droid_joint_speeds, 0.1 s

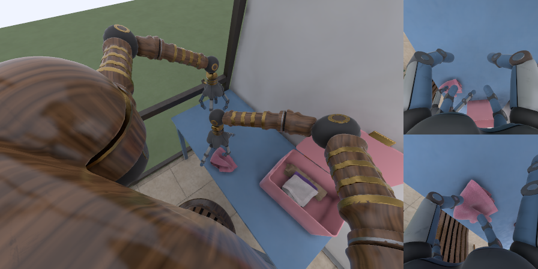R joints -7 78 -114 88 -98 75 19, 474 181 867, -5 -17 -98, -18 -97 18, 54, tips 0 -36 179, 146 0 157, 0 37 179, -145 0 158. L joints 55 91 -116 90 104 -61 -129, 682 355 959, -7 -20 -98, 92 37 -14, 109, tips 0 64 179, 64 0 179, 0 -64 179, -64 0 179. Torso joints 458. Base. Head 35 58. Camera 94 44 1684, 43 30 -85, 57 -82 0

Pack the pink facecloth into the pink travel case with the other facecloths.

[-0.10, -0.06, -0.09, -0.10, -0.11, -0.06, -0.13, 0.72, 0.000, 0.000, 0.000, 0.000, 0.000, 0.000, 0.000, 0.000, 0.000, 0.000, 0.000, 0.000, 0.00, 0.00, 0.00, 0.00, 0.00, 0.00, 0.00, 0.44, 0.000, 0.000, 0.000, 0.000, 0.000, 0.000, 0.000, 0.000, 0.000, 0.000, 0.000, 0.000, 0.000, 0.000, 0.000, 0.00, 0.00, 0.00]
